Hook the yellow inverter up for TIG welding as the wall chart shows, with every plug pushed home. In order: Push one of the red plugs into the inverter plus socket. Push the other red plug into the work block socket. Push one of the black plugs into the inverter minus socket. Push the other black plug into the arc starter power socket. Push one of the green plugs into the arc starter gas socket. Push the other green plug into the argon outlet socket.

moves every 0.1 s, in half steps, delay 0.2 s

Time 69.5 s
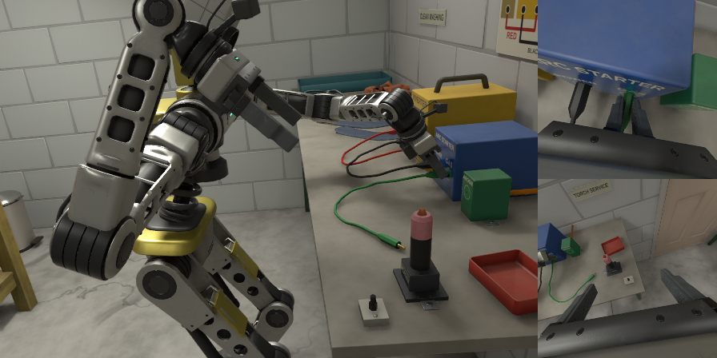C522 R504536387571570493490500400110e438560368 L596603495553585500498501400015e535570557

L511500501
L503500500
L497498500
L496498501
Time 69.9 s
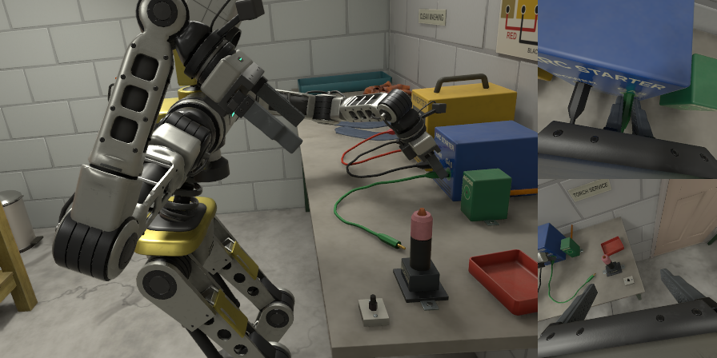C522 R506536386571571493490500400110e438560368 L596603495555583499498500400015e535570559

hold
hold
L497498500500500500524
hold
hold
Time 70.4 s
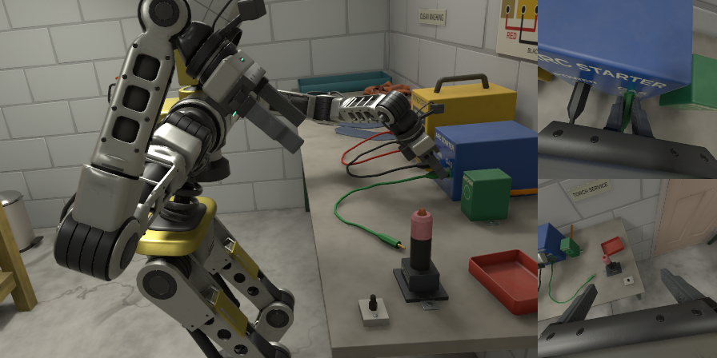C522 R506536386570571493490500400110e438560368 L596603495556583499498500400015e535571560

L497498500
L493490501
L486480499
L470470483500506500500
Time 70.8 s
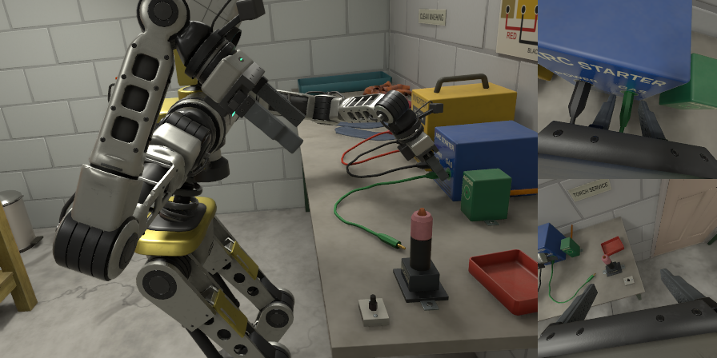C522 R505536386571571493490500400110e438560368 L596602495556583499498500400039e535570560

L452466465500512500500
L442474447500522500500
L440486435500532500500
L443498430500538500500
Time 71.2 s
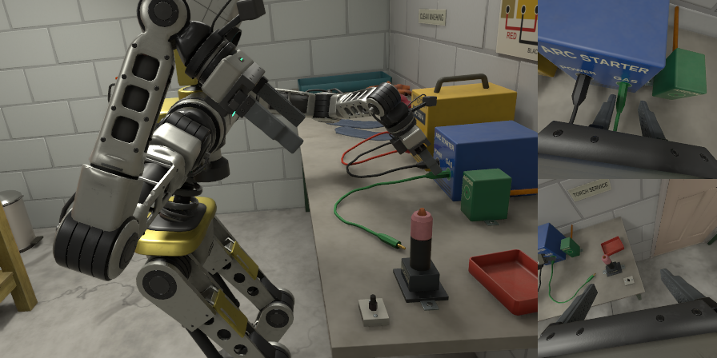C522 R505536386571571493490500400110e438560368 L587596489556582495492500400039e536568559

L444504427500538500500
L444508427500538500500
L444510427500538500500
L444512427500538500500
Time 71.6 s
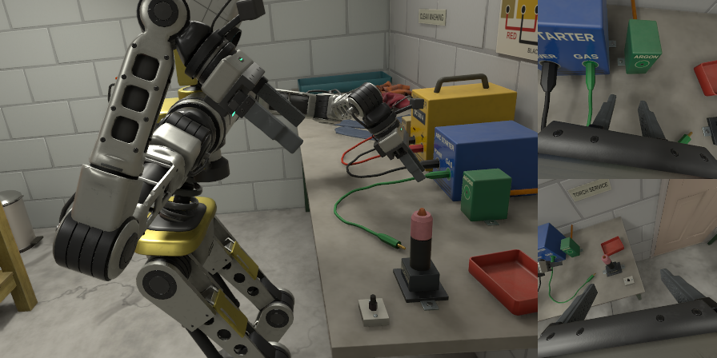C522 R505536386570571493490500400110e438560368 L575595474553582480464500407039e536569554

L445514429500538500500
L445516429500538500500
L446520430500538500500
L449522436497536500500
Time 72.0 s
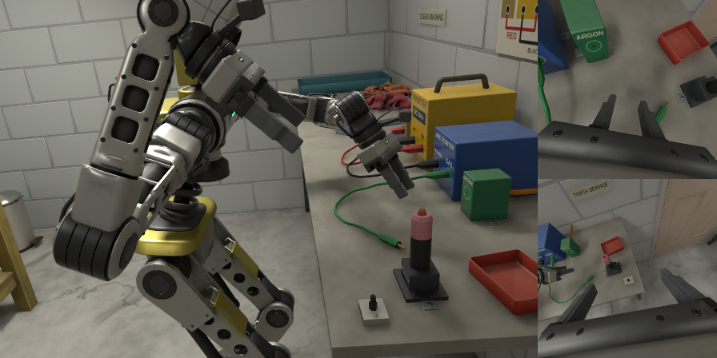C522 R505536386570571493490500400110e438560368 L562598458545582465439500421039e535571546

L454526442497536500500
L469528460500532500500
L485526482500524500500
L495516494500514500500
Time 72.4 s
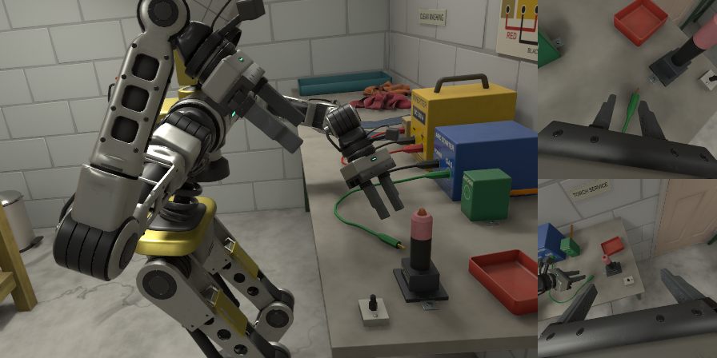C522 R505536386571571493490500400110e438560368 L551603445534582454419500441039e534574541

L499506498
L500502500
hold
hold
